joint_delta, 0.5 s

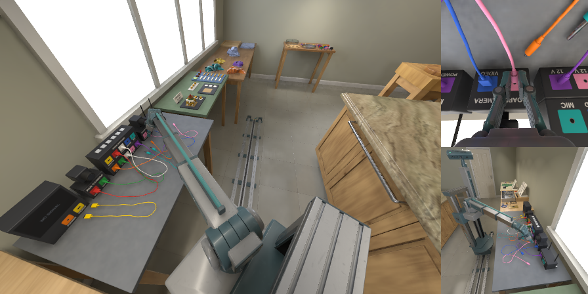R joints 16 87 195 195 22 -65 -48, 966 -183 57, 44 22 -87, -45 89 0, 12. Torso joints 655. Base. Camera 7 109 805, 45 -52 -73, -76 -65 0

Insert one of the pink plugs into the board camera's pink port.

R490498508508497506509488 B500500500
